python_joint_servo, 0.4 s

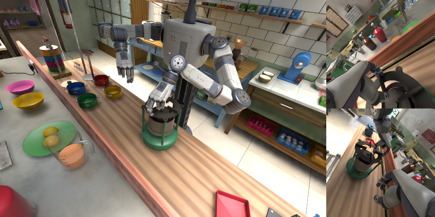R joints 86 48 -79 118 85 -62 12, 477 -78 292, 0 0 -100, 50 86 0, 22, tips 15 28 125, 24 66 126, 6 65 126, -10 40 66, -21 39 59. L joints 56 42 -51 122 39 -97 57, 532 161 249, 2 1 -100, -100 1 -2, 49, tips 15 -14 124, 24 -76 126, 6 -79 126, -10 -43 56, -22 -42 51. Torso joints 711. Base. Camera 948 474 688, -65 -42 -64, -60 79 9
right.servo_j([1.502, 0.843, -1.371, 2.067, 1.483, -1.090, 0.201])
right.gripper.move(0.022)
right.move_thumb(0.015, 0.028, 0.125)
right.move_index(0.024, 0.066, 0.126)
right.move_middle(0.006, 0.065, 0.126)
right.move_ring(-0.010, 0.040, 0.066)
right.move_little(-0.021, 0.039, 0.059)
left.servo_j([0.978, 0.727, -0.894, 2.124, 0.688, -1.691, 1.002])
left.gripper.move(0.049)
left.move_thumb(0.015, -0.014, 0.124)
left.move_index(0.024, -0.076, 0.126)
left.move_middle(0.006, -0.079, 0.126)
left.move_ring(-0.010, -0.043, 0.056)
left.move_little(-0.022, -0.042, 0.051)
torso.move(0.711)
base.move(0.000, 0.000, 0.000)

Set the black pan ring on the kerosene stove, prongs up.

right.servo_j([1.503, 0.844, -1.370, 2.069, 1.484, -1.091, 0.202])
right.gripper.move(0.023)
right.move_thumb(0.016, 0.028, 0.125)
right.move_middle(0.007, 0.065, 0.126)
left.servo_j([0.974, 0.739, -0.919, 2.120, 0.684, -1.666, 1.013])
left.gripper.move(0.034)
left.move_thumb(0.017, -0.047, 0.116)
left.move_index(0.021, -0.059, 0.122)
left.move_middle(0.006, -0.058, 0.118)
left.move_ring(-0.011, -0.043, 0.055)
left.move_little(-0.021, -0.042, 0.051)
